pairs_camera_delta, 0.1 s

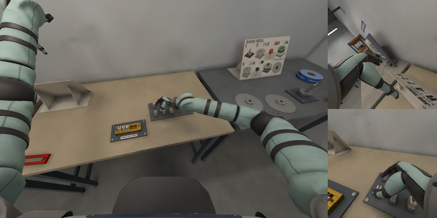R -40 -7 638, -68 57 46, -21 -76 62, 26, tips 13 13 104, 13 66 105, 5 37 62. L -578 -265 476, -29 45 84, 95 24 20, 81, tips 13 10 103, 18 -89 104, 3 -89 105. Base. Head 0 47. Camera 1429, 0 -64 -77

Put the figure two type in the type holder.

R: position x=+13 y=+1 z=+15 rotation rx=-0.1 ry=+0.1 rz=-0.7 grip=-1 thumb thumb_x=+0 thumb_y=+1 thumb_z=+0 index index_x=+0 index_y=+0 index_z=+0 middle middle_x=+0 middle_y=+0 middle_z=+0 | L: position x=+0 y=+0 z=+0 thumb thumb_x=+0 thumb_y=+0 thumb_z=+0 | base forward=+0 left=+0 turn_left=+0.0
